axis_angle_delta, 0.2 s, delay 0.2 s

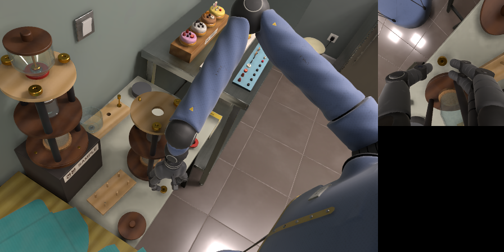R 560 62 807, 5 -5 -100, 64 77 0, 38, tips 0 -31 176, 15 30 178, -15 29 178. Camera 298 517 1816, 29 -56 -77, -75 -64 18

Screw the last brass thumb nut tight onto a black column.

position: 0.1 0.0 -1.1; rotation: 0.02 -0.68 -0.73 0.6; thumb: 0.0 0.0 0.0; index: 0.0 0.0 0.0; middle: 0.0 0.0 0.0
